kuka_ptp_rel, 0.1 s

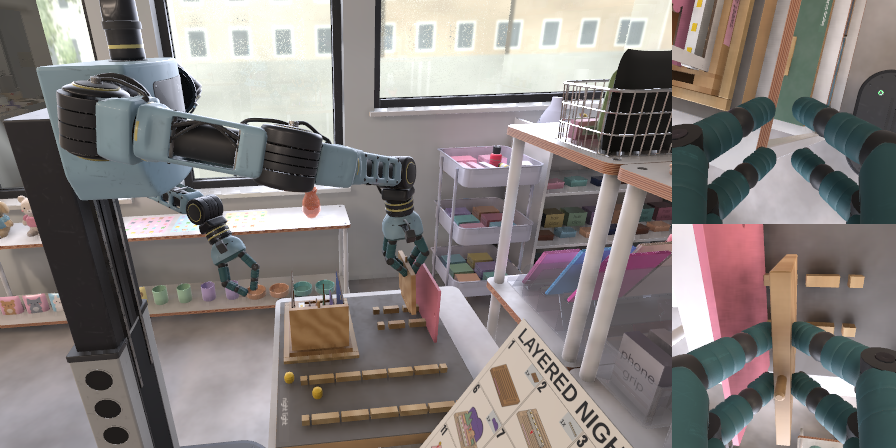R joints 79 12 -101 59 -100 67 52, 583 -65 168, 15 0 -99, -99 0 -15, 3, tips 19 -10 129, 19 10 130, -19 10 130, -19 -10 130. L joints -48 18 -32 129 -8 -43 42, 216 36 82, 43 -40 -81, -90 -22 -37, 9, tips 19 13 131, 19 -13 131, -19 -13 131, -19 13 131. Torso joints 929. Base. Camera 352 -891 637, 8 92 -39, 99 -10 -2

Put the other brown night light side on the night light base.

R: PTP_REL {A1 0.70, A2 0.62, A3 0.19, A4 1.38, A5 0.21, A6 0.59, A7 -0.19}
R: GRIP(0.0)
L: GRIP(9.1)
